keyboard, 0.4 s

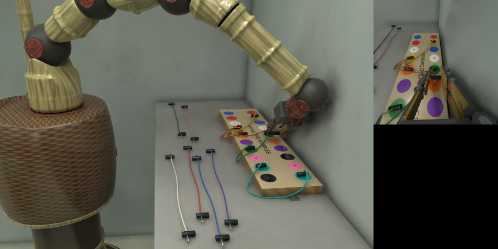R 295 404 972, -4 64 77, 100 -4 9, 28. Base. Camera 475, 0 37 93, 100 0 0

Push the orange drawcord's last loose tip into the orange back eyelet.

> a1 w1 x2
